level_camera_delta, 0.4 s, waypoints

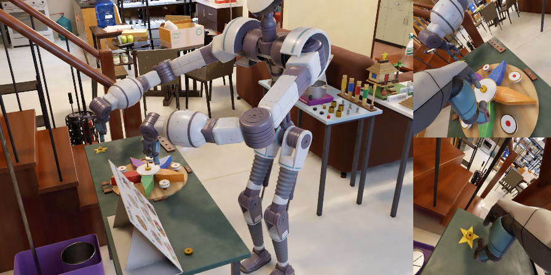R -593 953 1998, 1 100 -2, -21 2 98, 23, tips 24 27 133, 25 88 135, 8 54 93. L -271 891 1625, 0 100 -1, 43 -1 -90, 23, tips 24 -28 133, 25 -89 135, 8 -54 92. Camera 1819, -1 43 90, 100 3 0

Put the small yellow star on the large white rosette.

R482530496502525501499t500501500i500499500m500500500 L577483405501437500501t500500500i500499500m500500500
